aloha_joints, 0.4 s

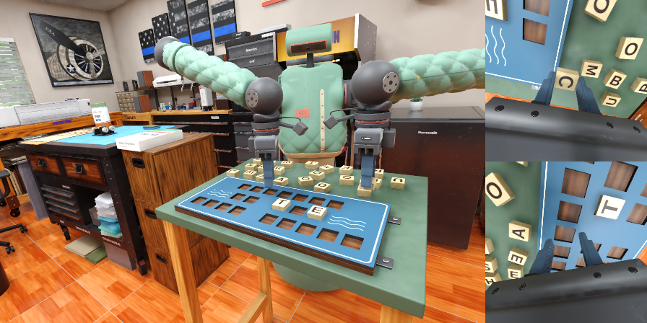R joints 122 32 -126 100 -66 70 -36, 799 -130 55, 0 -1 -100, 100 3 0, 43. L joints 101 34 -97 95 98 -89 -51, 821 99 64, 0 0 -100, -93 37 0, 35. Torso joints 508. Base. Camera 1390 -44 297, -92 -24 -30, -22 97 -10
[1.766, 0.595, -1.685, 1.663, 1.719, -1.546, -0.891, 0.32, 2.121, 0.551, -2.192, 1.739, -1.155, 1.215, -0.635, 0.39, 0.508, 0.000, 0.000, 0.000]

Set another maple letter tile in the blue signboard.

[1.761, 0.447, -1.678, 1.606, 1.730, -1.535, -0.807, 0.22, 2.170, 0.746, -2.168, 2.026, -1.252, 1.249, -1.141, 0.39, 0.507, 0.000, 0.000, 0.001]
